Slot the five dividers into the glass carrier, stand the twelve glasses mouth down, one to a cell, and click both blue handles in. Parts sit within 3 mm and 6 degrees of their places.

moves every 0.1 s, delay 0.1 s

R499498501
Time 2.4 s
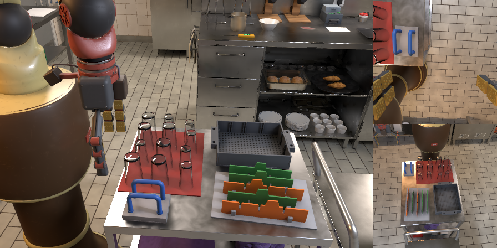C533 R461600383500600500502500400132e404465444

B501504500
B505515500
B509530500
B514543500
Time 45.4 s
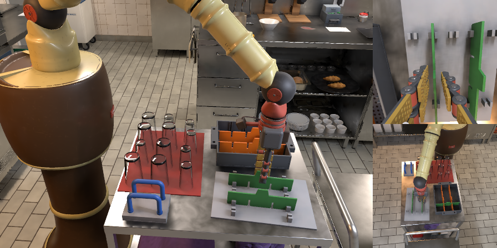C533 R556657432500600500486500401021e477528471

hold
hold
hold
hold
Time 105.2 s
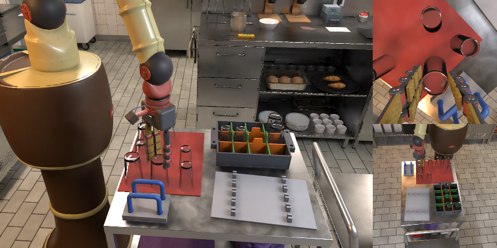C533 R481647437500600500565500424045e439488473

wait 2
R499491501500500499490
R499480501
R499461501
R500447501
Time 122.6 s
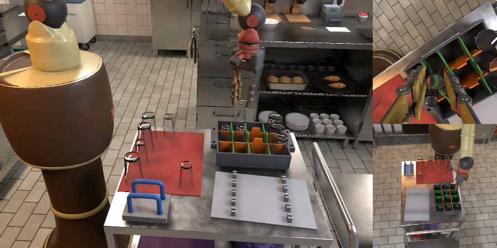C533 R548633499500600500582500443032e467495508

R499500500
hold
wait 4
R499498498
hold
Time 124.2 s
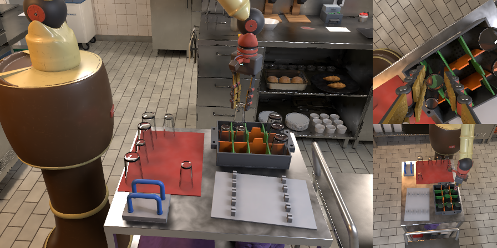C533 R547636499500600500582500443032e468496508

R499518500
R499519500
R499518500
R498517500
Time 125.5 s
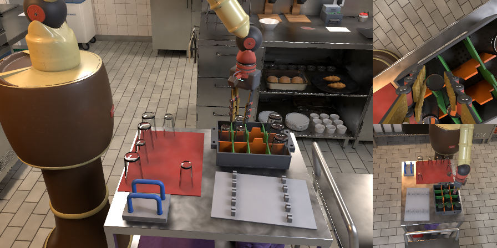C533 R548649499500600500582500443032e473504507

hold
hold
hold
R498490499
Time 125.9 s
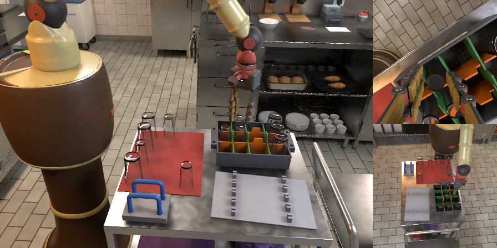C533 R548649499500600500582500443040e473504507

R497482499
R492471500
R481468500500502500517
R464474500500505500500
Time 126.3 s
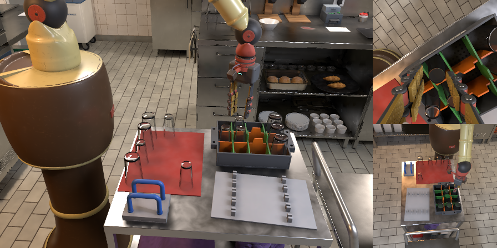C533 R546641499500600500582500443040e470500507

R448486500500507500500
R436496500500509501500
R431498500500510501500
R429499500500510501500
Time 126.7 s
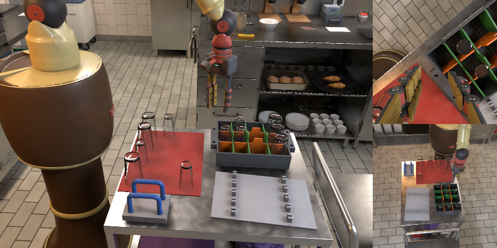C533 R524636499501600500575499434050e457488508

R429499500500509501500
R428499500501509501500
R428499500501510501500
R433499500500510501500
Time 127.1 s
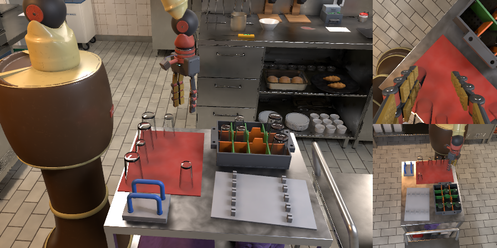C533 R495636499501600500566499425057e442478508

R440499500500508501500
R452499500500506501500
R464499500500505501500
R476499499500503502500
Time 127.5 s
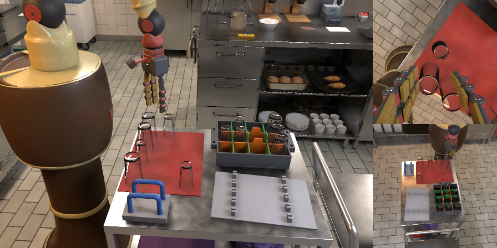C533 R472636499501600500557499418057e429473508

R484499499500502502500
R491499499
R494499500500501500500
hold
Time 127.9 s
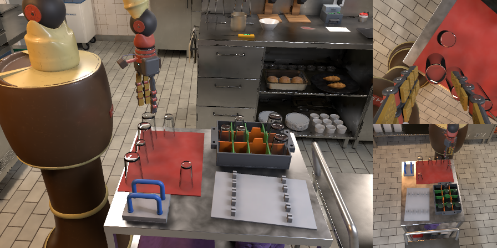C533 R467636499500600500555500416057e425471508

hold
hold
hold
hold
R499504498
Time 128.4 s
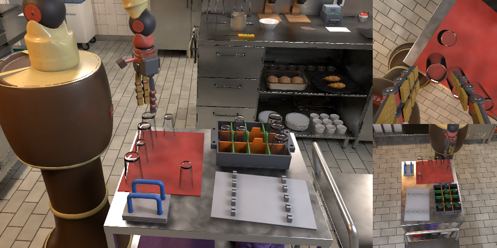C533 R466636499500600500554500416057e425471508

R499510497
R499517497
R500520498
R499518499
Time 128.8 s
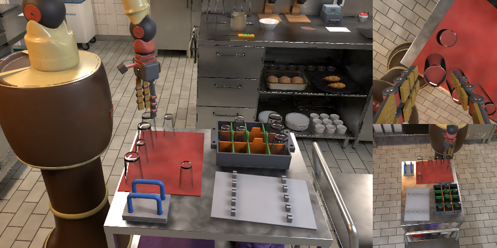C533 R467642498500600500555500416057e429474507

R499511499500500500482
R498505500
R498502500
hold
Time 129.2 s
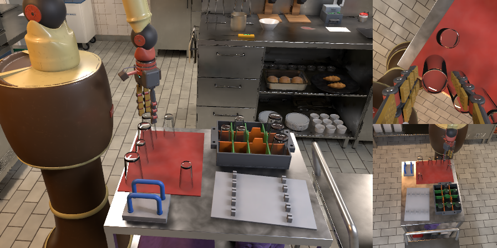C533 R467647498500600500554500416057e434478506

hold
hold
hold
hold
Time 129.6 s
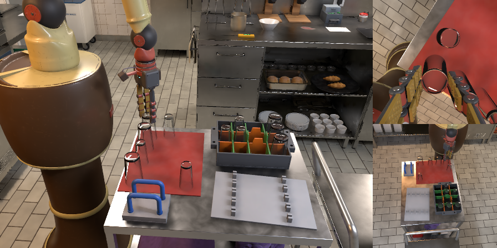C533 R467647498500600500555500416044e434478506

R499499500500500499492
hold
hold
R500499500500500500500
hold
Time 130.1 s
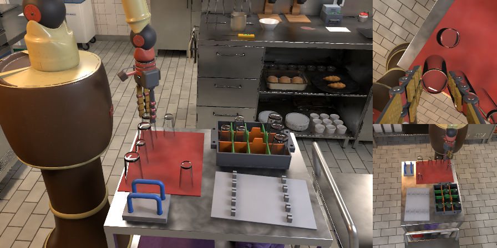C533 R466647498500600500555500416044e434478506

hold
R499492500
R499482500
R499465499
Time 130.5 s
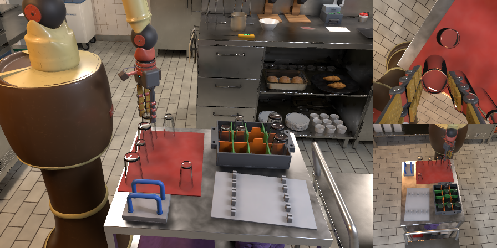C533 R467646498500600500555500416044e434478506

R499452499
R504446500
R512450500
R530464499500501501500
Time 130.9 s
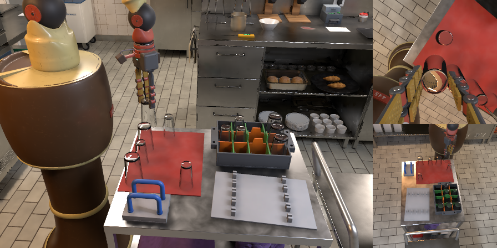C533 R467629498501600500555500416044e419467509

R546478499500502501500
R560489499500503501500
R566493498
R567495498500502499500
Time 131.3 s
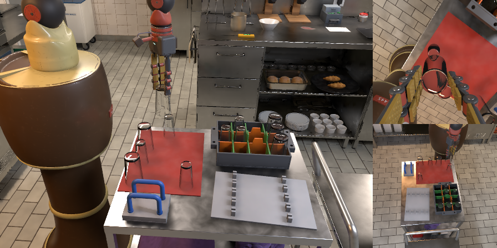C533 R484619498499600500552500415044e422466510

R566495499500503498500
R566494500500503498500
R566494499500503498500
R567495499500503498500
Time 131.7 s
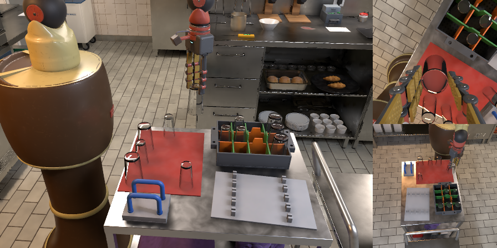C533 R512618498499600500549501413044e440473509

R568495499500503498500
R568495499
R565496499500502499500
R557501499500503499500
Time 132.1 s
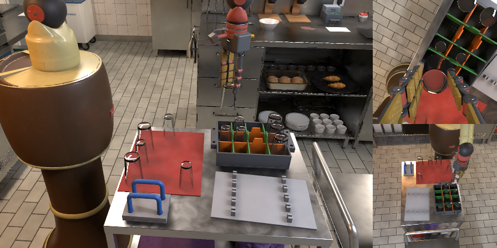C533 R540616497499600500546500411044e457483508

R547507499
R530515500500501498500
R516519500
R504517500
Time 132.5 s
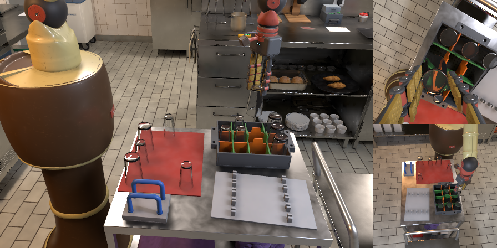C533 R561620497499600500544501410044e470496507

R500511499
R499505500
R498503500
hold
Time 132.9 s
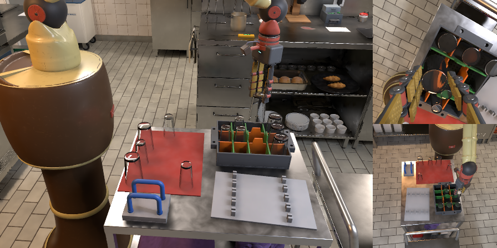C533 R562626497500600500544500410044e473500507

hold
hold
R498499499
R498501499
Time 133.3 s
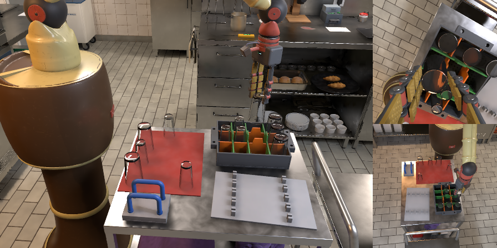C533 R562626497500600500544500410044e473500507

R498503499
R499505500
R499509500
R499513500
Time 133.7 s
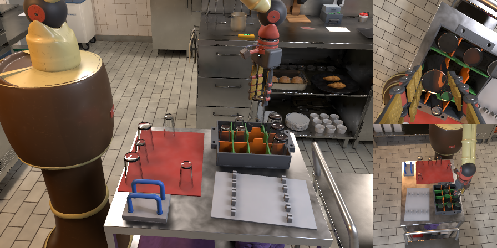C533 R562629497500600500544500410044e473501507

R498516500
R498518500
R498519500
R499519500
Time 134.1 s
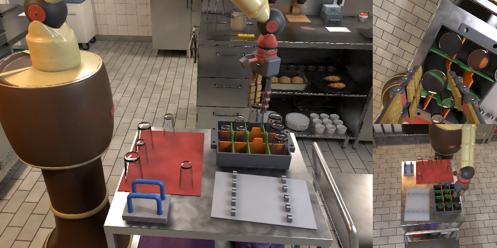C533 R562636497500600500543500410044e476505507

R499518500
R499517500
R499511500
R498506500
